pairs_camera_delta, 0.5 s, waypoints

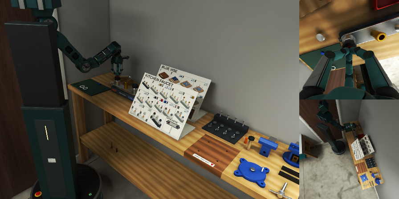R -256 -207 1778, -4 89 46, -1 46 -89, 0, tips 0 -7 153, 7 4 152, -7 4 152. Base. Camera 791, 5 -89 -45

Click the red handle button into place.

position x=-32 y=-20 z=+11 rotation rx=-0.6 ry=-0.4 rz=+0.6 grip=+29 thumb thumb_x=+0 thumb_y=-17 thumb_z=+0 index index_x=+13 index_y=+7 index_z=+0 middle middle_x=-14 middle_y=+8 middle_z=+1 | base forward=+0 left=+0 turn_left=+0.0
